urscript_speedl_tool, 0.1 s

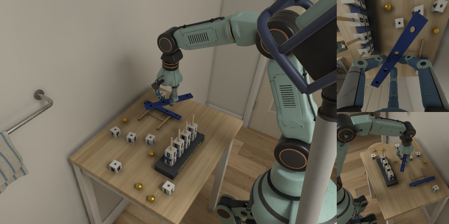R 21 686 860, -1 100 1, -42 -1 91, 28, tips 0 -24 147, 17 12 146, -17 12 146. Base. Camera 880, 2 66 75, 100 -3 0

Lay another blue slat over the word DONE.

speedl(in_tool([0.015, -0.147, -0.007, 0.02, 0.00, -0.68]), a=5)
rq_move(232)
set_thumb([0.000, 0.000, 0.000])
set_index([0.000, 0.000, 0.000])
set_middle([0.000, 0.000, 0.000])
set_base([0.000, 0.000, 0.00])
